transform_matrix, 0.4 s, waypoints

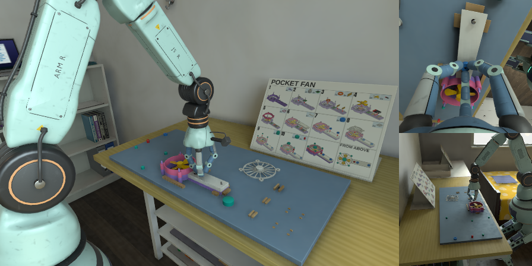R 364 -41 57, 0 1 -100, -93 37 0, 12, tips 0 -14 146, 12 6 146, -13 7 146. Base. Camera -111 -498 441, 67 64 -37, 67 -74 -6
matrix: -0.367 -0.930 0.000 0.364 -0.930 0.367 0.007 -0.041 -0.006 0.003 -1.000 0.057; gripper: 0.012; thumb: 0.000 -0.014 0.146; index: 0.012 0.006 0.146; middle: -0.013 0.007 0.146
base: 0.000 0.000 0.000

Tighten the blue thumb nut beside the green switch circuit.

matrix: -0.552 -0.834 0.002 0.363 -0.834 0.552 0.006 -0.042 -0.006 0.002 -1.000 0.056; gripper: 0.000; thumb: 0.000 -0.008 0.144; index: 0.006 0.003 0.143; middle: -0.006 0.003 0.143
